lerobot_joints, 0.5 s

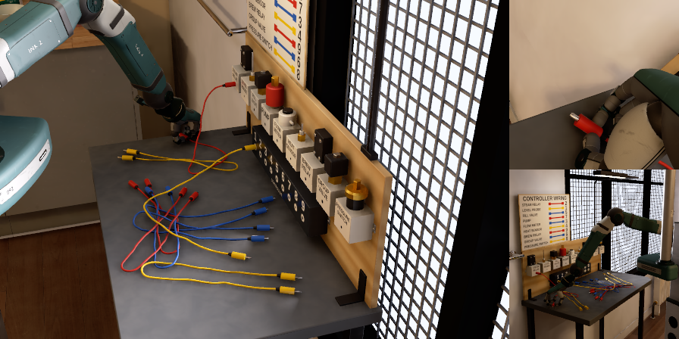R joints -66 65 84 -9 15, 306 620 -6, -11 12 -99, 58 82 4, 2, tips 17 35 105, 18 60 106, 6 44 66. Torso joints 732. Base. Camera 722 -908 808, -12 86 -50, 99 14 0
{"j1.pos": -66.4, "j2.pos": 64.6, "j3.pos": 84.2, "j4.pos": -8.9, "j5.pos": 14.7, "grip.pos": 2, "thumb_x.pos": 17.5, "thumb_y.pos": 35.4, "thumb_z.pos": 104.8, "index_x.pos": 18.4, "index_y.pos": 60.4, "index_z.pos": 106.4, "middle_x.pos": 6.3, "middle_y.pos": 43.5, "middle_z.pos": 65.8, "t1.pos": 731.8, "forward.pos": 0.0, "left.pos": 0.0, "turn_left.pos": 0.0}

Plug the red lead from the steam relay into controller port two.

{"j1.pos": -65.7, "j2.pos": 66.6, "j3.pos": 91.3, "j4.pos": -28.7, "j5.pos": 47.8, "grip.pos": 1, "thumb_x.pos": 17.7, "thumb_y.pos": 35.0, "thumb_z.pos": 105.4, "index_x.pos": 18.1, "index_y.pos": 59.2, "index_z.pos": 107.2, "middle_x.pos": 6.3, "middle_y.pos": 43.9, "middle_z.pos": 68.2, "t1.pos": 731.7, "forward.pos": 0.0, "left.pos": 0.0, "turn_left.pos": 0.0}
